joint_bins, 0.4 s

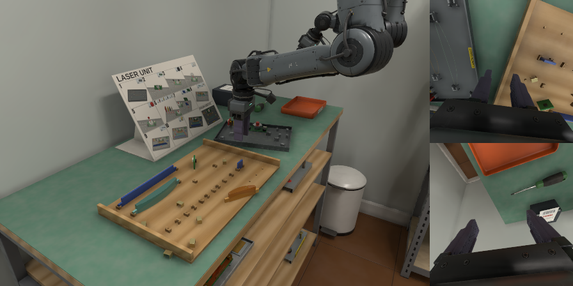R joints -9 -6 41 109 -55 -66 15, 398 -400 203, 48 -1 -88, 1 100 0, 94. L joints -23 6 -8 102 -12 -78 35, 278 207 77, 1 0 -100, -22 98 0, 38. Torso joints 728. Base. Camera -256 975 499, 58 -69 -44, -76 -64 0

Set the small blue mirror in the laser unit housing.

128 128 128 128 128 128 128 255 101 113 184 143 88 139 95 103 128 128 128 128
